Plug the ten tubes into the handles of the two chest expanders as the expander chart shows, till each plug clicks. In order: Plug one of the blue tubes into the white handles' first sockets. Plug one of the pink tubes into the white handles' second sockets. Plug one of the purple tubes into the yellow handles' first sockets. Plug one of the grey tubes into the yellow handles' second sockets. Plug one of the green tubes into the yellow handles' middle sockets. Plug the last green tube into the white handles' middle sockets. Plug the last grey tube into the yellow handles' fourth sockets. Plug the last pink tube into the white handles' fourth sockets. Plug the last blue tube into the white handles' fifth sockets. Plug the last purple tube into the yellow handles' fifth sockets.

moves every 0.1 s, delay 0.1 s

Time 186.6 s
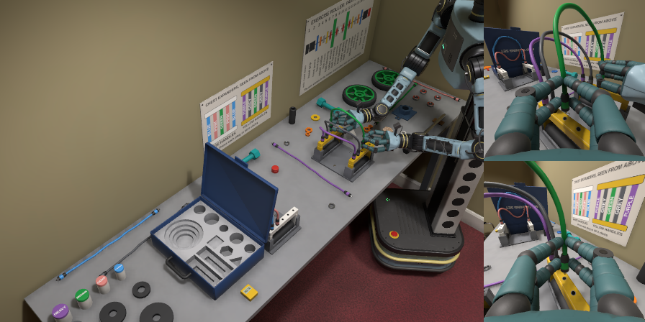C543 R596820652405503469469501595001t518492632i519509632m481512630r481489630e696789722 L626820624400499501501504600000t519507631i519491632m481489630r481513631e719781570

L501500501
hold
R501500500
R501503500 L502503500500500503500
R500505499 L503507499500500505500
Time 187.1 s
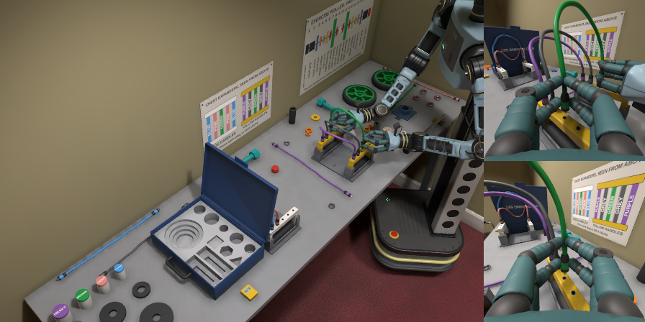C543 R596821652405504469469501595001t518492632i519509632m481512630r481489630e696789722 L626820624400500501501504600000t519507631i519491632m481489630r481513631e719781570

R500506499 L502508499500500505500
R500506499 L501507500
R500506500501500500500 L501506501
R501506500 L502506501
R502506501 L502506501
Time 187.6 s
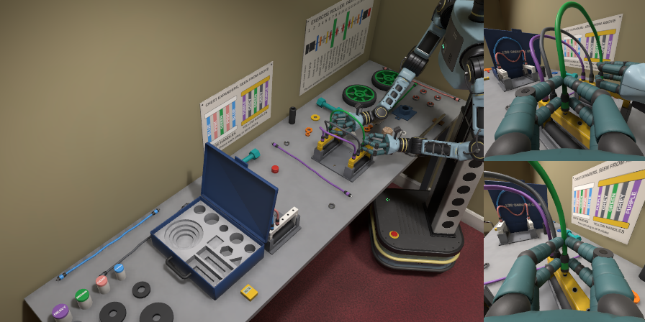C543 R596823652405504469469500595001t518492632i519509632m481512630r481489630e695788720 L626824624400495501501504600000t519507631i519491632m481489630r481513631e718783572

R502507501500500499500 L501506501500500499500
R502506501 L501506500
hold
hold
hold
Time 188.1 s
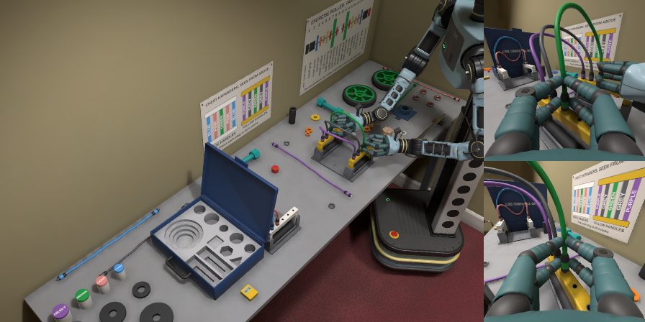C543 R596824652405504469469500595001t518492632i519509632m481513631r481489630e694788720 L626825624400495501501504600000t519507631i519491632m481489631r481513631e717783573

R501506501 L500505500
R501509501501500498500 L500508500500500498500
R502510501 L500509500
R501511501 L500510500500500497500
L500508500
